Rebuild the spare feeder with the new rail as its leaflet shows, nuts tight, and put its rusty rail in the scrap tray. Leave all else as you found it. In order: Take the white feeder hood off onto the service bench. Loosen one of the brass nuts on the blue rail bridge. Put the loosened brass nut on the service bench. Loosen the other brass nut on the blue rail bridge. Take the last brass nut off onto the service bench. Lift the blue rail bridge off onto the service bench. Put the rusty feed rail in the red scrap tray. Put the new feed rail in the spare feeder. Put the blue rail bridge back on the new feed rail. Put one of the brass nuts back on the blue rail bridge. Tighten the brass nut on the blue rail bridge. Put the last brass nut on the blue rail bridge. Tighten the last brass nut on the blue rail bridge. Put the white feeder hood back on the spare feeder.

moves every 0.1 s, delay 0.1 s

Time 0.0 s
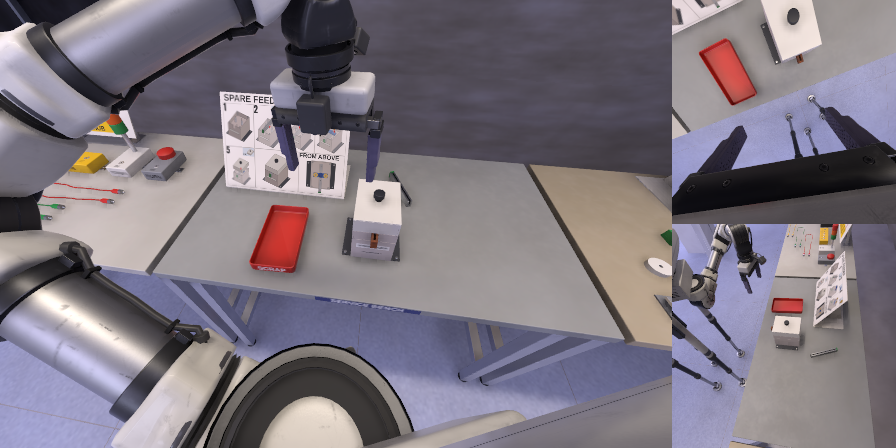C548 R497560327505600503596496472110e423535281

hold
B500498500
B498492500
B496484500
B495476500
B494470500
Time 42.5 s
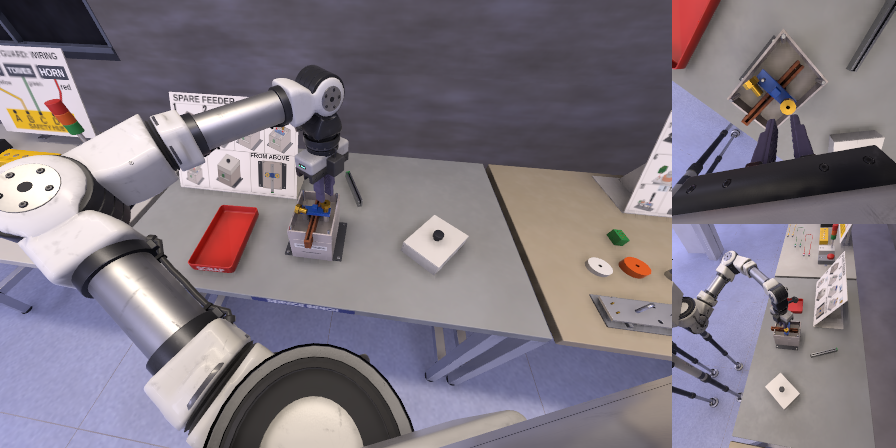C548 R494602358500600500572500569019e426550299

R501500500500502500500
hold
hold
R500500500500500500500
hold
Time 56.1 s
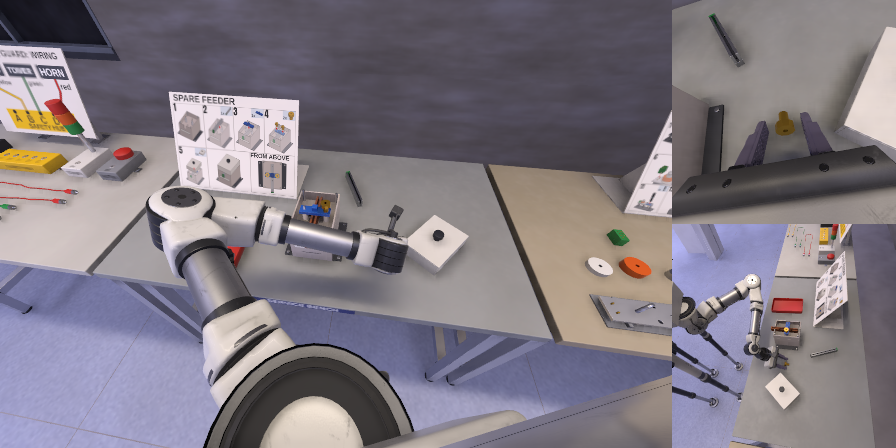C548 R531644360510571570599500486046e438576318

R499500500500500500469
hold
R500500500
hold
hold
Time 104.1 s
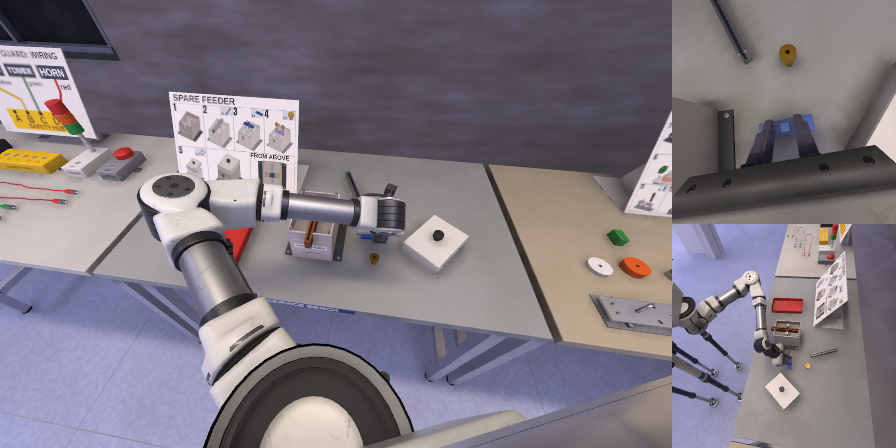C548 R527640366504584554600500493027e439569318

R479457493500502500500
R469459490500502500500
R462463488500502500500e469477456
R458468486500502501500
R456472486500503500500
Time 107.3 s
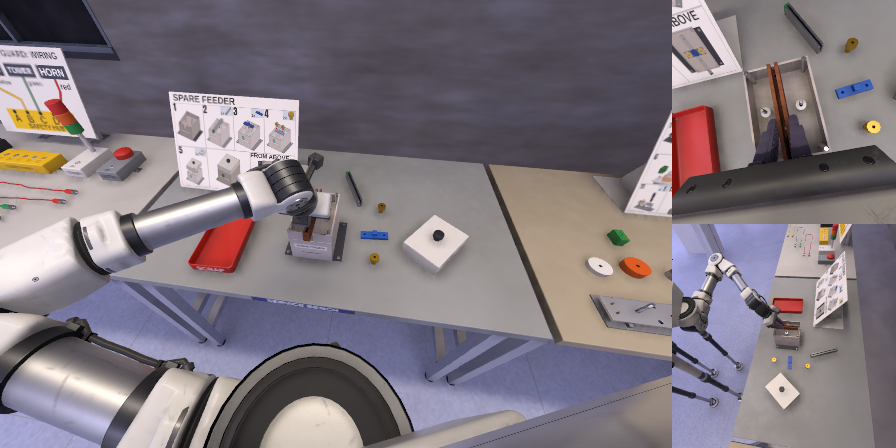C548 R485612357507584553599501485016e409560270

R486469501
R471481502501499499500
R457491502501498499500
R449499502500497500500
R448504503500496501500
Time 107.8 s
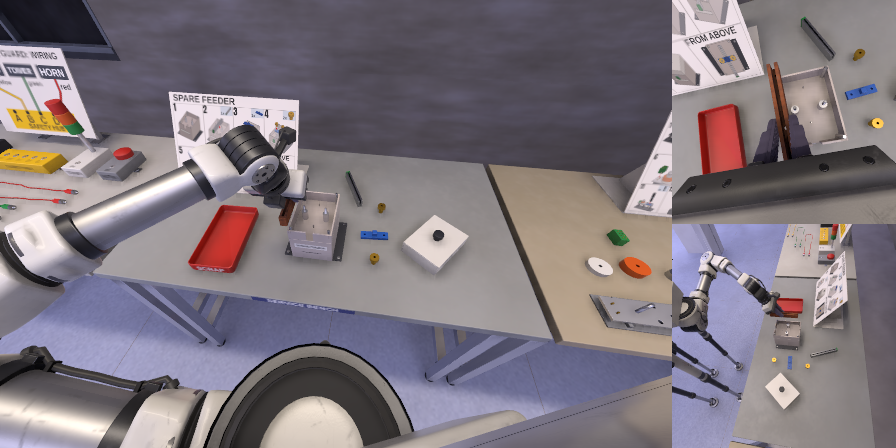C548 R470601358507584554599500487016e408558260

R448510503501496500500
R449514502501496500500
R449516502500496500500
R451518502500496501500
R453522502500497500500
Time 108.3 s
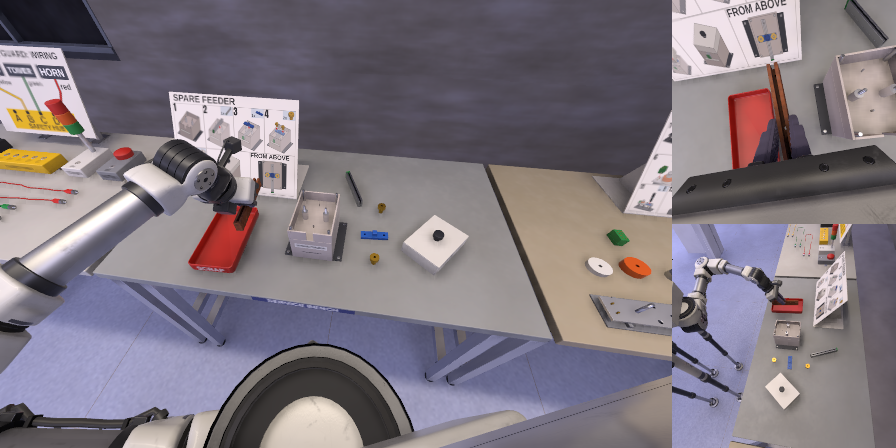C548 R443608360503584554600500494016e405566246

R455525502501497500500
R460530502501497500500
R468532501500497501500
R480528500
R490520500
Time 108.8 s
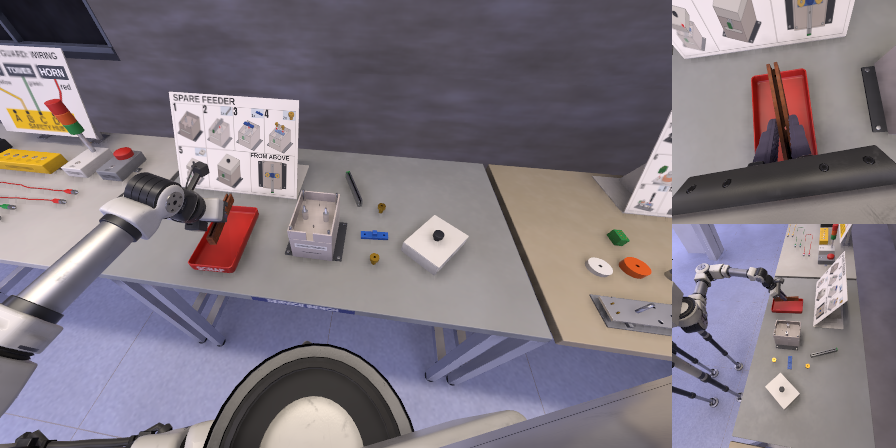C548 R422624361500584554600500499016e405576240

R497509500
hold
hold
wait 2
R501513500
R501527500
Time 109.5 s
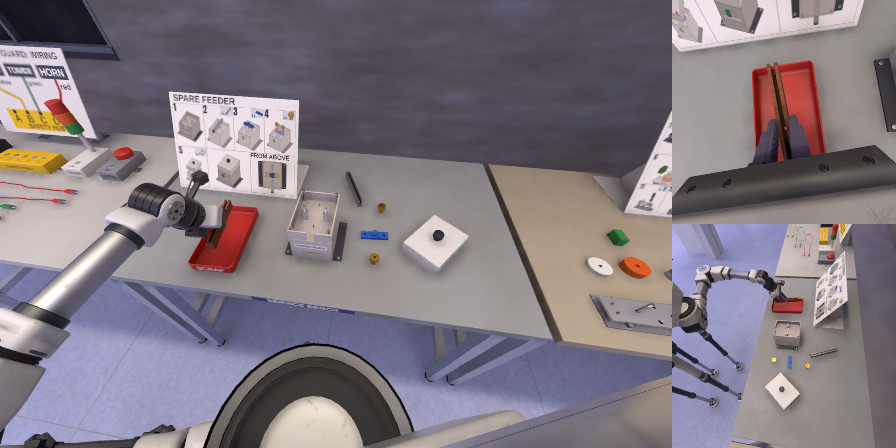C548 R421628361500584554600501499016e405579240

R500531500
R500525500
R500515499
R500507499501500500516
hold
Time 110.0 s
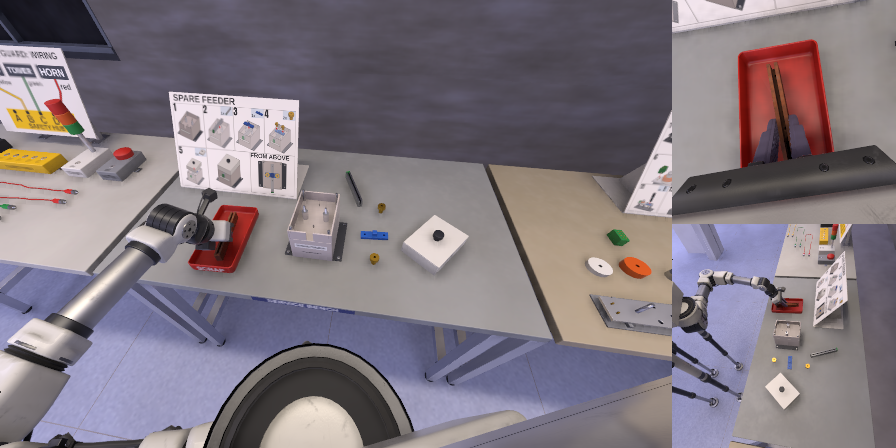C548 R421642361500584554600500499016e405586240

R501500500
R501499500
hold
hold
hold
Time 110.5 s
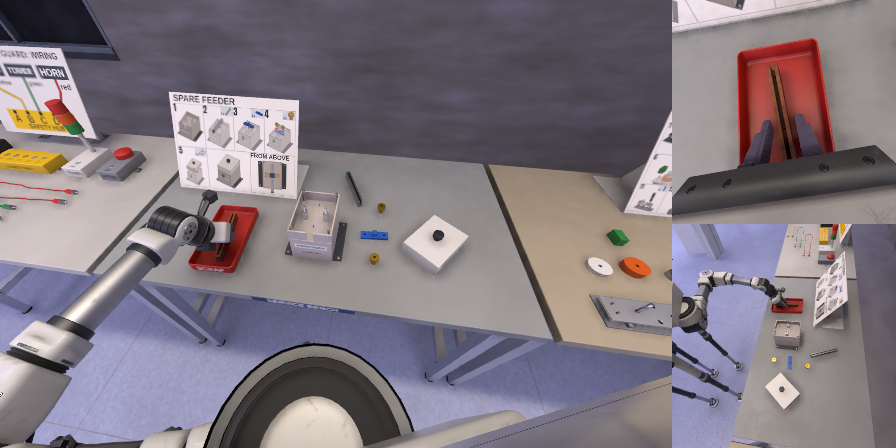C548 R421642361500584555600501499032e405587240

hold
R500488500
R501475500
R504469502499500500500
R511471507499499499500
R523476515497499499500
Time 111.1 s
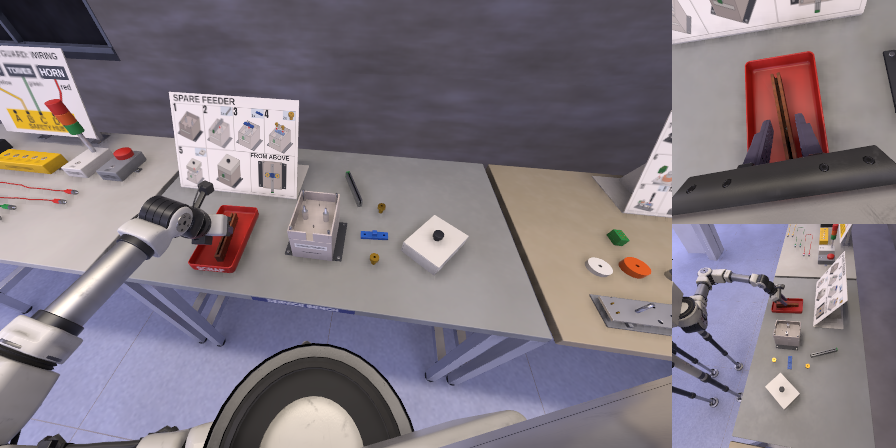C548 R422634361500584554600500499032e405582241

R535481522495498499504
R542485527493497499500
R543490528492497498500
R544493527492497498500
R544494527492496498500
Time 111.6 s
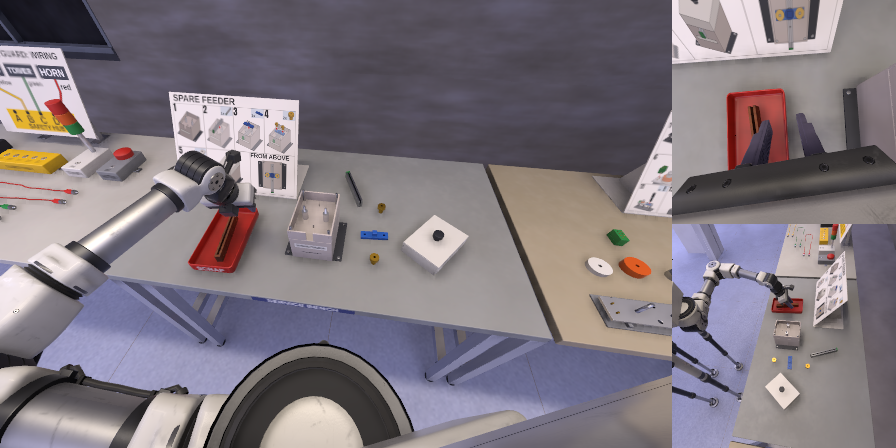C548 R439624372500589546600498503036e406572262

R545495528491496498500
R545497528491497498500
R545499527491497499500
R545499527491496499500
R545500528491496499500
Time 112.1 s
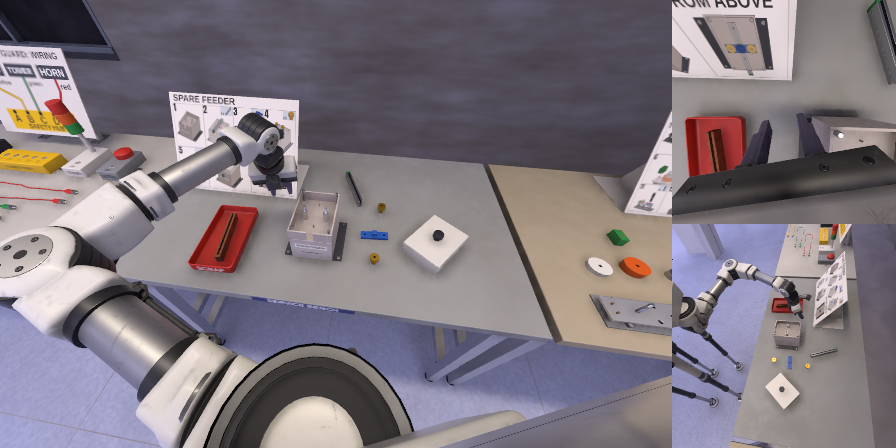C548 R463622387500595530599497511036e417566291

R544501528492496499500
R544502527492496499500
R545503527492496499500
R545505527491497499500
R544507527491497500500
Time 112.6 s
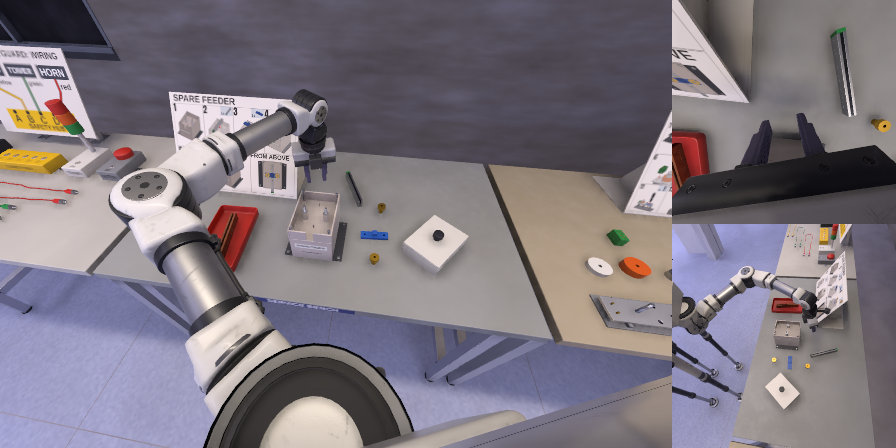C548 R487623401500599515598497519036e438565317

R543508527492496500500
R542510526494496500500
R534513521496498500500
R524514516498499500500
R513513510
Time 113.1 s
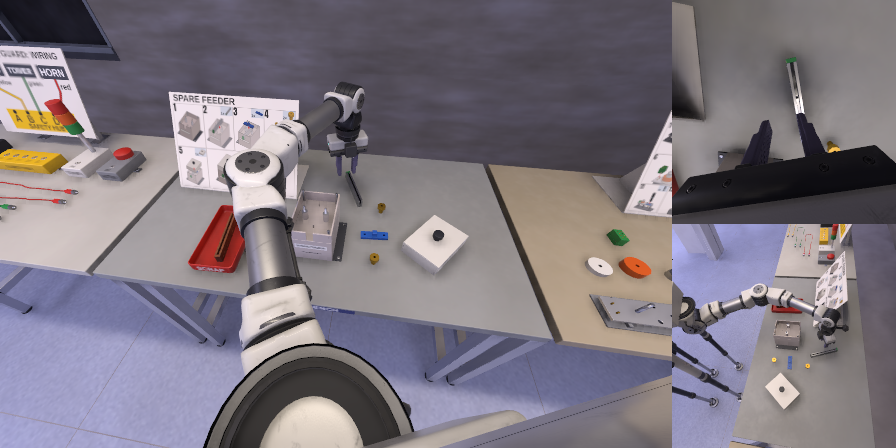C548 R509628415500600500597500524036e468569334

R507511505
R502506502
hold
R500500501
hold
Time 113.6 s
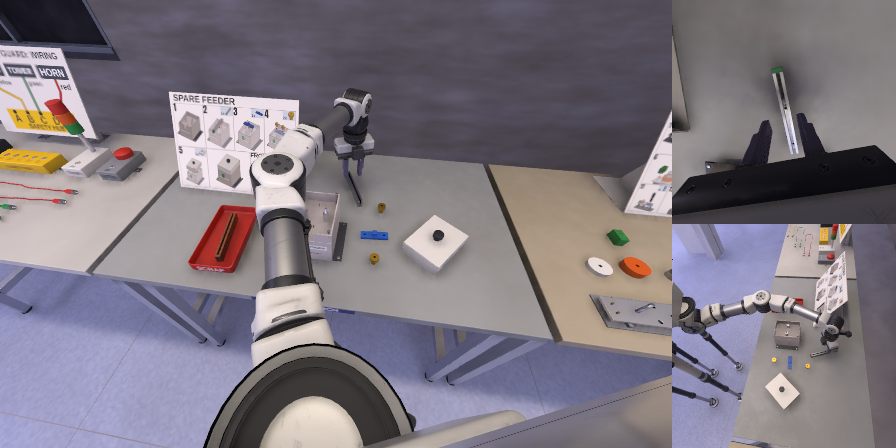C548 R513632417500600500597500525036e475572336

hold
R500509501500501500500
R501518502500502500500
R502524502500502500500
R502523501
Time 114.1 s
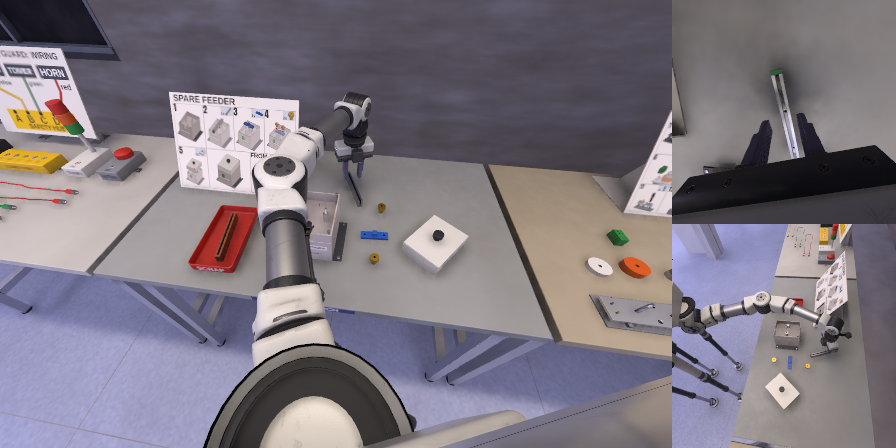C548 R513636418500600500597500524036e476574336

R501518501
R500513500500500500471
R499507500
R499503500
R500501500
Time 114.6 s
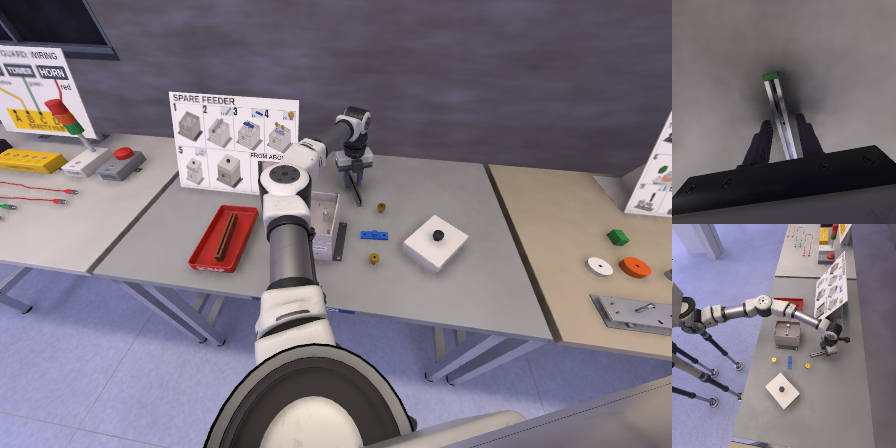C548 R514644418500600500597500523026e476578336

hold
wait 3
R499487499500502500500
R498473496500507499500
R495463489500521498500
R492461481500536498500
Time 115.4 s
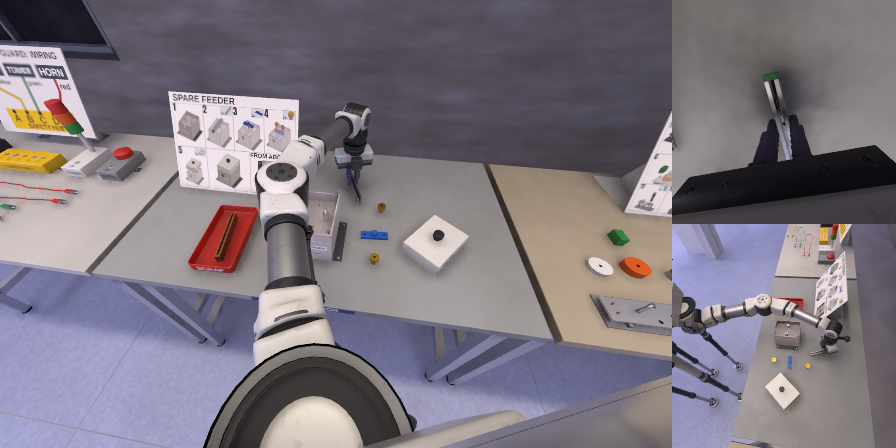C548 R513639417500600500598500518016e475576336

R490465477501545497500
R489470475501550496500
R488474473502552496500
R487476471502553497500
R486478470503553497500
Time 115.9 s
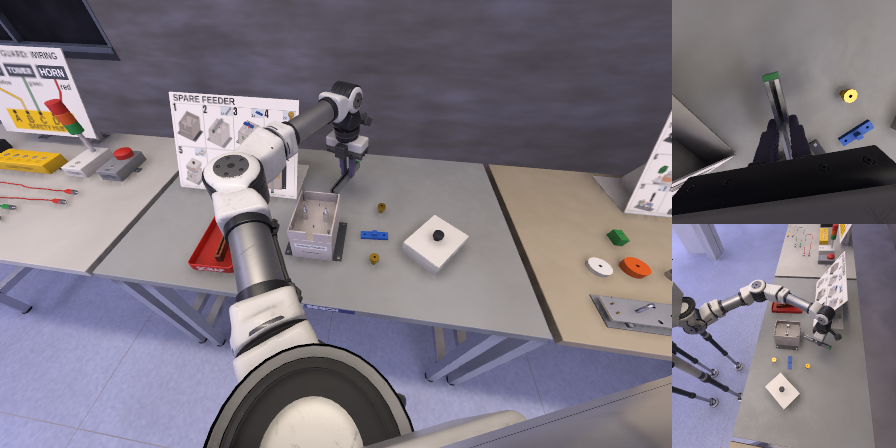C548 R508623406506600500581495442016e457568329

R486480470504552496500
R486482469504552496500
R486483469505552496500
R486483468506552496500
R485484468506552496500
